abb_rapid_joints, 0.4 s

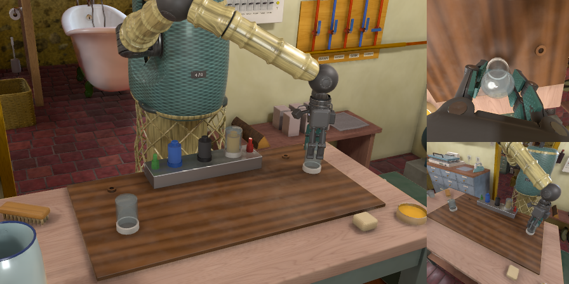R joints 117 -2 56 85 -57 -62 2, 720 223 91, 1 0 -100, -93 37 -1, 52. Torso joints 624. Camera 1878 -522 731, -85 30 -42, 32 95 3
MoveAbsJ [116.8,-1.8,56.4,85.2,-56.6,-62.3,2.1], vmax, fine, tool0;
g_MoveTo 52.5;
Set_torso [624.4];

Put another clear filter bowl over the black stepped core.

MoveAbsJ [119.1,3.5,63.5,87.3,-58.2,-69.9,-24.3], vmax, fine, tool0;
g_MoveTo 42.7;
Set_torso [623.0];
